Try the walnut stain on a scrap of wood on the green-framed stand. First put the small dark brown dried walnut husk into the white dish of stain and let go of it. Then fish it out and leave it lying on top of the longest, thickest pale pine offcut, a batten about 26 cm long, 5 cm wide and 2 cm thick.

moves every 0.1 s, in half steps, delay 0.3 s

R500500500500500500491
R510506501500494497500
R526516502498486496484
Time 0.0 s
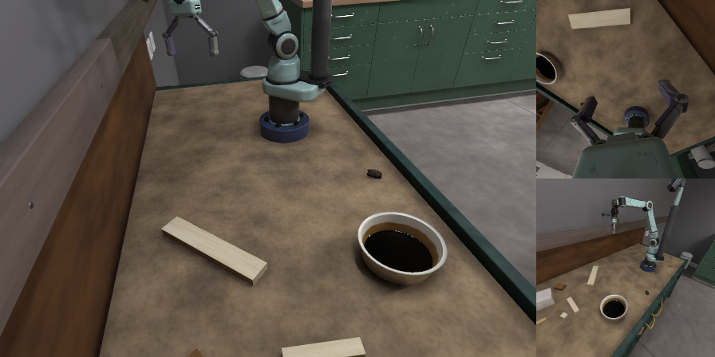C537 R461546424501599486408507538092e485497489

R548532504500476492500
R570544508498464490490
R585552509497458486500
R592556510494452486500
R597556511493452485500
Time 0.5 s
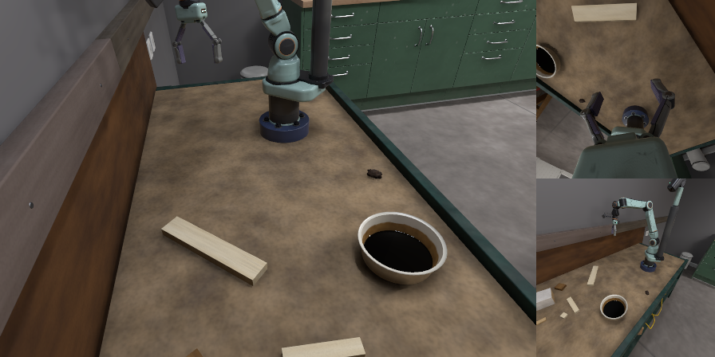C537 R465549425505599486405509531073e484497491

R597558511491450483500
R598558513490450482500
R597558511488450483500
R598558510485452483500
R598558510485452483500
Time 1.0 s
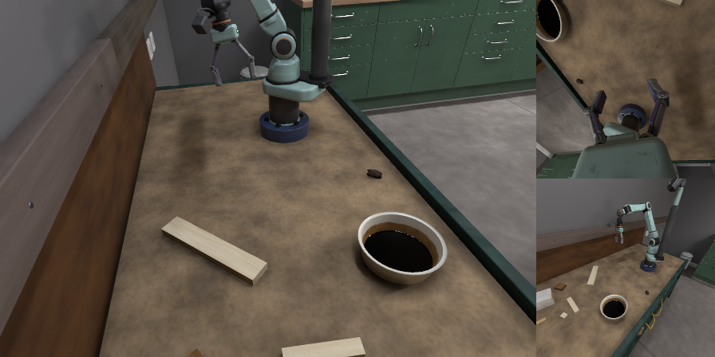C537 R485562427521597487402520495066e473501498

R598560510484454482500
R597560511483452484500
R597560511481454482500
R597558511480454484500
R597558511480456484500
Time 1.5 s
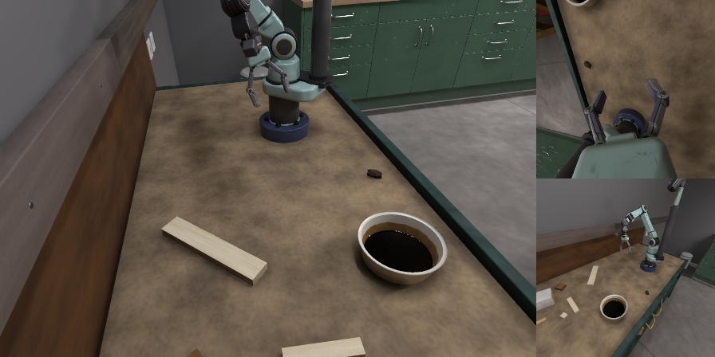C537 R504574429536592486412528462066e464508495

R597558511477456484500
R597560511474456484500
R597560511474456484500
R597560511473458485500
R595560510471458484500
